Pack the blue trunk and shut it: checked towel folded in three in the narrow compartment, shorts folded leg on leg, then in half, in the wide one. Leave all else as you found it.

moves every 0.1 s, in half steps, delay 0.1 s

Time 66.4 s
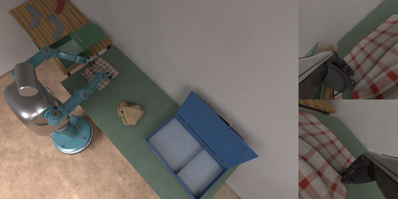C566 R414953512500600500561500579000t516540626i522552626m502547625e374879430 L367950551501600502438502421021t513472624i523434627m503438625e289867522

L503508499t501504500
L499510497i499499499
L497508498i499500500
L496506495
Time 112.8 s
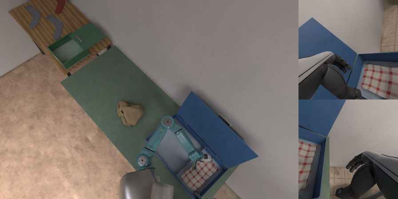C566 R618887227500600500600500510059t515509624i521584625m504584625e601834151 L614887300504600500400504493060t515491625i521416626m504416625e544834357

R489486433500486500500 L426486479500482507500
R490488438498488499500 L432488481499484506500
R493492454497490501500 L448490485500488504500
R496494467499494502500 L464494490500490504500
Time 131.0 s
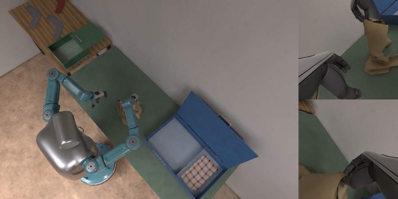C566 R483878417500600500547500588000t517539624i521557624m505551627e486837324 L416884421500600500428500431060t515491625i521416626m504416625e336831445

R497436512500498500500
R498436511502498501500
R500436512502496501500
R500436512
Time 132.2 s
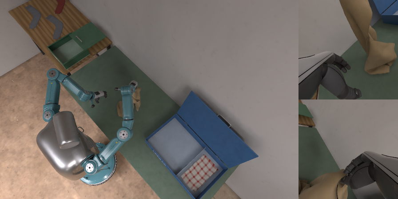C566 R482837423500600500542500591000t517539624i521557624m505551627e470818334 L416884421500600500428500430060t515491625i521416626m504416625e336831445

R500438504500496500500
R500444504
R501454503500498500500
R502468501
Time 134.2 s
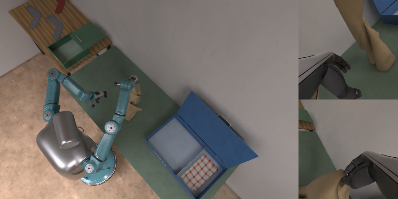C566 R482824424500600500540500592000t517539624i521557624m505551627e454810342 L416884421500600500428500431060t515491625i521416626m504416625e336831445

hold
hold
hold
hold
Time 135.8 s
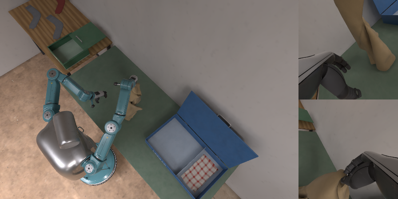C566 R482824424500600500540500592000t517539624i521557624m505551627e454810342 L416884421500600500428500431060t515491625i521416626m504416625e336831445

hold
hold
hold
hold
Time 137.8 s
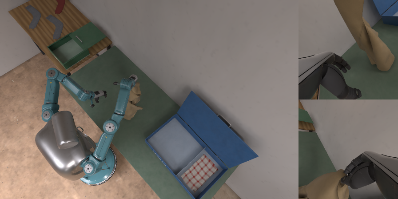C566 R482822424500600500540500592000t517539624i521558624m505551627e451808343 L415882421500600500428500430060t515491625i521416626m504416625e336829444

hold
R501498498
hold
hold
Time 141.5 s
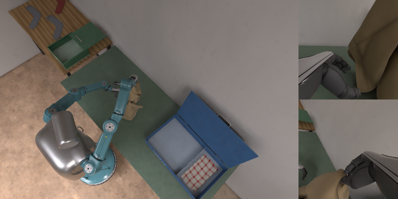C566 R483822424500600500540500592000t517539624i521558624m505551627e451808343 L453937446540554426412500452055t515488625i521418626m504418625e361885430

Re499500497
hold
hold
hold
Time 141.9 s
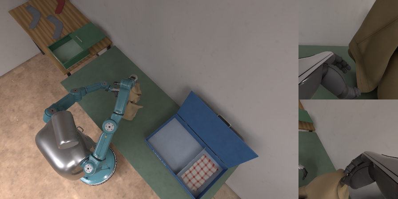C566 R482822424500600500540500592000t517539624i521558624m505551627e451808343 L453937446540555427412500452055t515488625i521418626m504418625e361885430

hold
hold
hold
hold
Re510502494 L500500500
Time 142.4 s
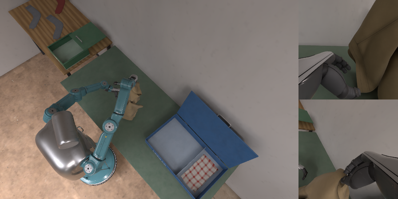C566 R482822424500600500540500592000t517539624i521558624m505551627e451808343 L453937446540555427412500452055t515488625i521418626m504418625e361885430

hold
hold
hold
hold
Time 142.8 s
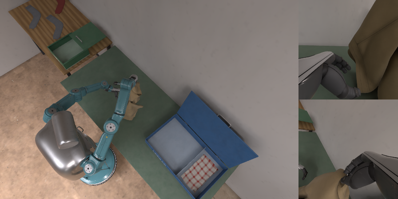C566 R482822424500600500540500592000t517539624i521558624m505551627e452808343 L453938447540555427412500452055t515488625i521418626m504418625e362884430

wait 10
L504504493
L508510486
L513516478
L515520474
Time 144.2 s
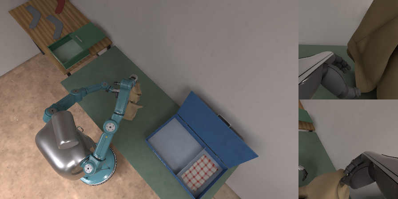C566 R482822424500600500540500592000t517539624i521558624m505551627e451808343 L455939444540555427412500452055t515488625i521418626m504418625e362886429

L517522471
L517522471
L516522473
L517522471
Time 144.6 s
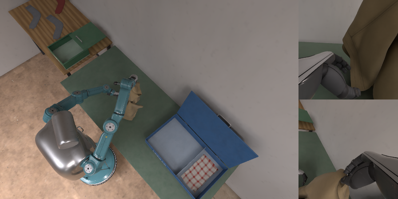C566 R482822424500600500540500592000t517539624i521558624m505551627e451808343 L458944438540555427412500452055t515488625i521418626m504418625e365888425

L516520473
L514518476
L510514483
L508510486
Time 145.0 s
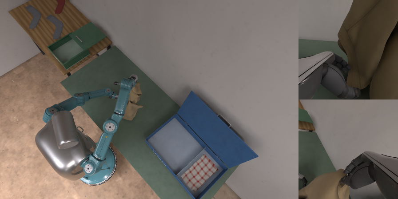C566 R482822424500600500540500592000t517539624i521558624m505551626e451808343 L461948433540555427412500452055t515488625i521418626m504418625e368890422

L504506493
hold
hold
hold
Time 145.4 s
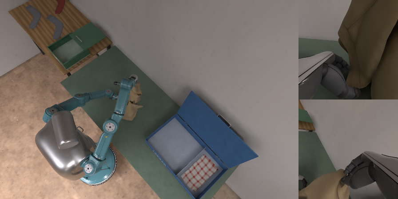C566 R482822424500600500540500592000t517539624i521558624m505551627e451808343 L462949432540555427412500452055t515488625i521418626m504418625e369891422

hold
hold
hold
hold
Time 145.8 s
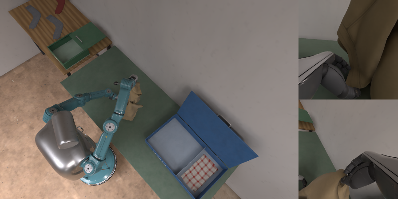C566 R482822424500600500540500592000t517539624i521558624m505551627e451808343 L462949432540555427412500452055t515488625i521418626m504418625e368891422

hold
hold
hold
hold
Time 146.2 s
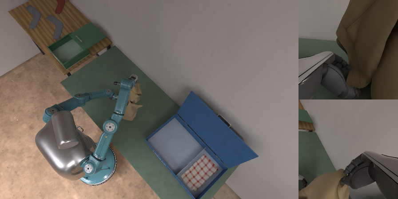C566 R482822424500600500540500592000t517539624i521558624m505551627e451808343 L462949432540555427412500452055t515488625i521418626m504418625e368891422

Lt500498500i500502500m500501500
Lt500495500i500505500m500505500
hold
Lt500496500i500505500m500505500
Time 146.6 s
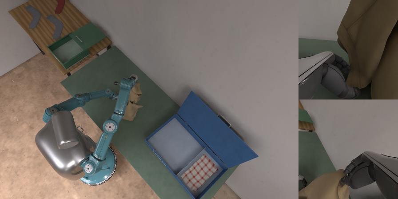C566 R482822424500600500540500592000t517539624i521558624m505551627e451808343 L462949432540555427412500452048t515485625i521422626m504421625e368891422

Lt500496500i500506500m500505500
Lt500496500m500505500
Lt500496500i500506500m500505500
Lt500496500i500506500m500505500
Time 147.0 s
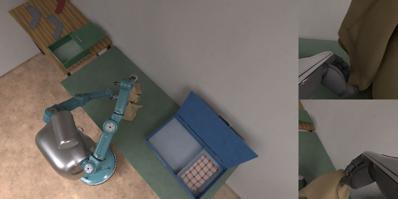C566 R482822424500600500540500592000t517539624i521558624m505551627e451808343 L462949432540555427412500452038t515481625i521428626m504427625e368891422

Lt500496500i500506500m500505500
Lt500495500i500506500m500505500
Lt500495500i500506500m500505500
Lt499495500i500506500m500505500
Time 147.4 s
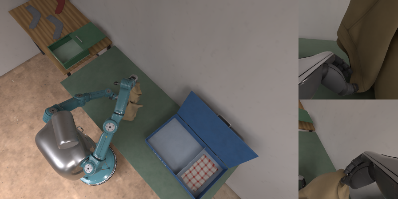C566 R482822424500600500540500592000t517539624i521558624m505551627e451808343 L462949432540555427412500452027t516476625i521435626m504433625e368891422

Lt499495500i500506500m500505500
Lt500494500i500506500m500505500
Lt500494500i500506500m500505500
Lt500495500i500507500m500505500
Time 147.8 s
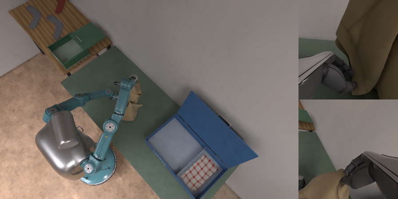C566 R482822424500600500540500592000t517539624i521558624m505551627e451808343 L462949432540555427412500452014t515470625i521442626m504439625e368891422

Lt500494500i500507500m500505500
Lt500494500i500507499m500505500
Lt500494500i500507498m500505500
Lt500494499m500505500
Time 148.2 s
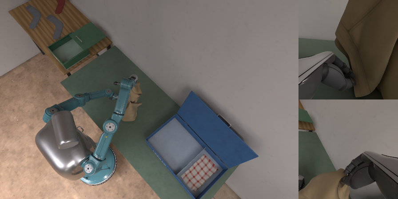C566 R482822424500600500540500592000t517539624i521558624m505551627e451808343 L462949432540555427412500452000t515463625i521451625m504445625e368891422

Lt500494500m500505500
Lt500493500m500505500
Lm500505500
Lt500492499m500504500
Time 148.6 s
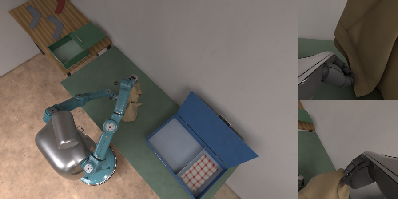C566 R482822424500600500540500592000t517539624i521558624m505551627e451808343 L462949432540555427412500452000t515460626i522450625m504451626e368891422

Lt501491497i499505499m500502499
Lt502480492i498513494m501507496
Lt503469486i497521490m501511494
Lt504465484i496523488m501512494
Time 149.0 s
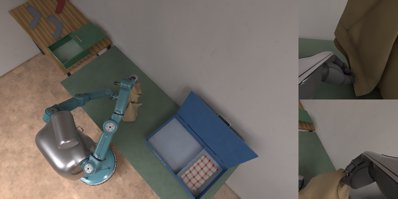C566 R482822424500600500540500592000t517539624i521558624m505551627e451808343 L462949432540555427412500452000t514456625i523451625m505453625e368891422

hold
hold
Lt505468484
hold
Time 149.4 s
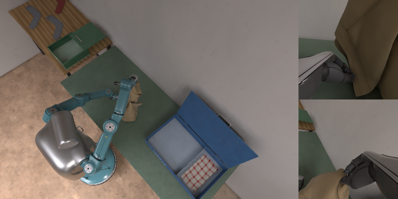C566 R482822424500600500540500592000t517539624i521558624m505551627e451808343 L462949432540555427412500452000t514454625i522451625m504453626e368891422

hold
hold
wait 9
R499496497502500501500 L496494507t505472486i497520490m501509494
R499496495504498500500 L490488517t503493496i499500499m500493499
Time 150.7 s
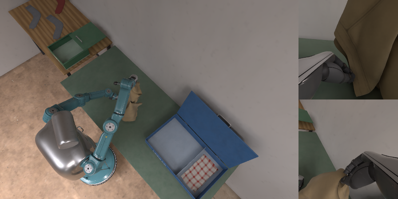C566 R482822424500600500540500592000t517539624i521558624m505551627e452808343 L462949432540555427412500452000t514454624i522451625m504453626e368891422

R500494493506498501500 L485480526t502524502i501475503m499471501
R502492489509500505500e550504467 L480474530t501537501i501463501m499463501
R494486490510500506500 L477470531t501536501i500472500m500472501
R494484487510500506500 L475468530t500525499i499483498m501485499
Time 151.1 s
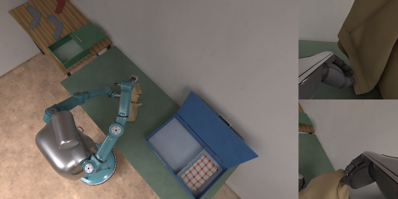C566 R482820423498600505539496592000t517539624i521558624m505551627e464809336 L458944438540555427412500452038t515477626i523424628m503423627e364889426

R497480486512498507500 L477466526498500499500t500511498i499493498m501493499
R498476485514498508500 L476466525498498499500
R495470485515498509500 L475464522497498498500e460482525
R493464484517498510500 L474462520495498497500
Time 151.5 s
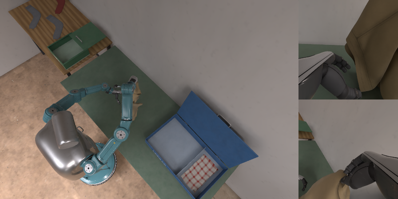C566 R481816420493599515539489592000t517539624i521558624m505551627e471810330 L453937443541554427413500451065t515493624i522413626m504413626e356885431

R493458484517496510500 L477462519495496497500
R494456483517496510500 L480462518495496497500
R494456483517496510500 L482464515493496496500
R493460484515498509500 L486468512493496496500
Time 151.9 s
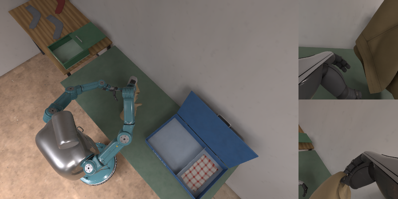C566 R480807417486595527538480590000t517539624i521558624m505551627e475811324 L449929447544550426414500449066t515494624i522413626m504413626e349883435

R494470490512498507500 L489478510
R495478492509498505500 L493484508497498498500
R498488496504498505500
L498498499
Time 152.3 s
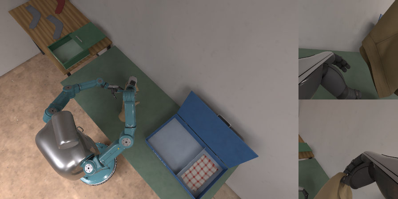C566 R478801416482592534537474589000t517540624i521558624m505551627e477811322 L447924449547547425415500447066t515494624i522413626m504413626e346882436

hold
L500500500
hold
hold
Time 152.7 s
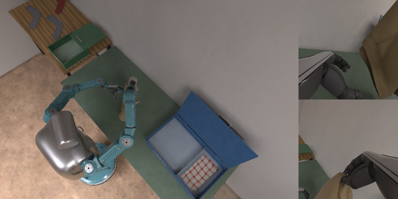C566 R478801416481592534537475589000t517540624i521558624m505551627e477811322 L447924449547547425415500447066t515494624i522413626m504413626e346882436

hold
hold
hold
hold
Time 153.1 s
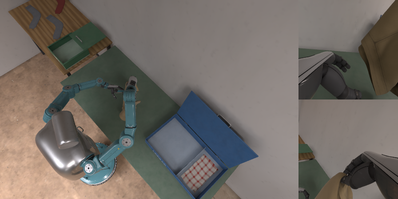C566 R478801416481592534537475589000t517540624i521558624m505551627e477811322 L447924449547547425415500447066t515494624i522413626m504413626e346882436

hold
hold
hold
hold
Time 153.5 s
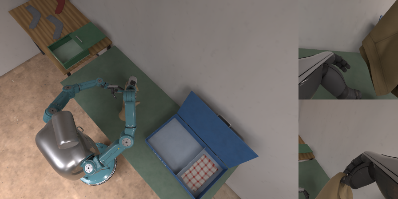C566 R478801416481592534537475589000t517540624i521558624m505551627e477811322 L447924449547547425415500447066t515494624i522413626m504413626e346882436

hold
hold
hold
hold
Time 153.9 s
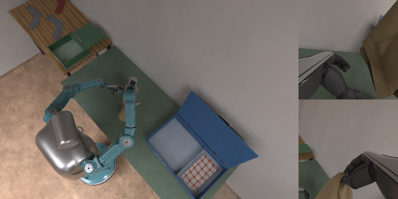C566 R478801416481592534537475589000t517540624i521558624m505551627e477811322 L447924449547547425415500447066t515494624i522413626m504413626e346882436

hold
hold
hold
hold
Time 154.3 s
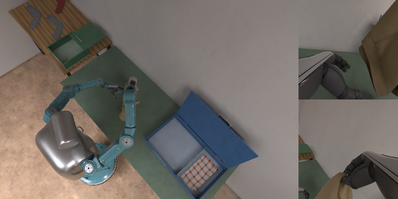C566 R478801416481592534537475589000t517540624i521558624m505551627e477811322 L447924449547547425415500447066t515494624i522413626m504413626e346882436

hold
hold
hold
hold
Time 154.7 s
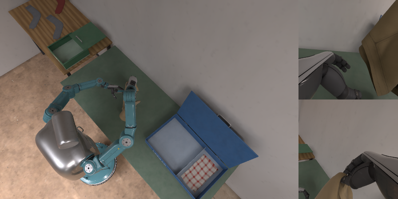C566 R478801416481592534537475589000t517540624i521558624m505551627e477811322 L447924449547547425415500447066t515494624i522413626m504413626e346882436

hold
hold
hold
hold
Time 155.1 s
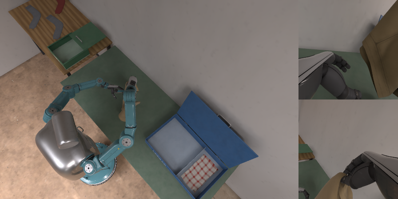C566 R478801416481592534537475589000t517540624i521558624m505551627e477811322 L447924449547547425415500447066t515494624i522413626m504413626e346882436

hold
hold
hold
hold
